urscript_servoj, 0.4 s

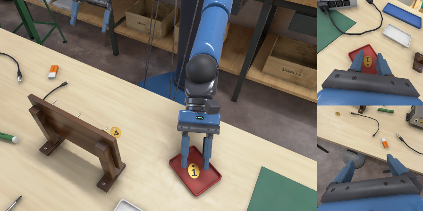R joints -22 -10 118 0 -62 160, 491 -51 111, 66 26 -71, 57 -79 24, 94. L joints 24 19 66 -13 -34 -161, 652 506 42, 65 44 -62, 57 -82 2, 39. Torso joints 789. Base. Camera 918 618 574, -50 -42 -76, -64 77 0
servoj([-0.3817, -0.1822, 2.0559, -0.0009, -1.0876, 2.7992]) # right
rq_move(0) # right
servoj([0.4243, 0.3321, 1.1578, -0.2337, -0.6011, -2.8132]) # left
rq_move(148) # left
set_torso([0.789])
set_base([0.000, 0.000, 0.0000])

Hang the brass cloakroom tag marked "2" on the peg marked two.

servoj([0.3822, 0.3084, 1.3150, -0.1562, -0.7383, -2.3331]) # left
rq_move(133) # left
